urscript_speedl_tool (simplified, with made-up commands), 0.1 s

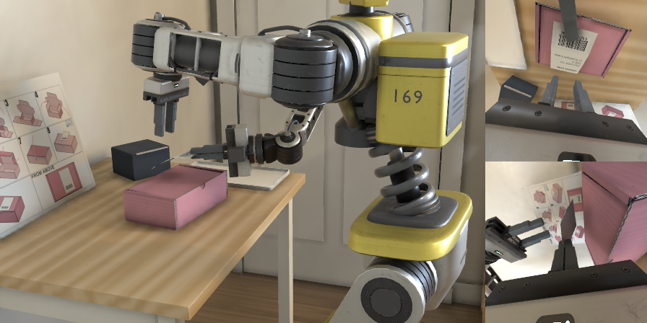R -116 378 1333, -100 6 7, 5 100 -3, 0. L -187 327 1361, -13 99 6, -48 -1 -88, 30. Base. Camera 510, -1 29 96, 100 3 0

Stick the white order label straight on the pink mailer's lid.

right: speedl(in_tool([-0.003, -0.003, 0.002, 0.00, 0.00, 0.00]), a=5)
right: rq_move(255)
left: speedl(in_tool([0.000, 0.000, 0.000, 0.00, 0.00, 0.00]), a=5)
left: rq_move(185)
set_base([0.000, 0.000, 0.00])
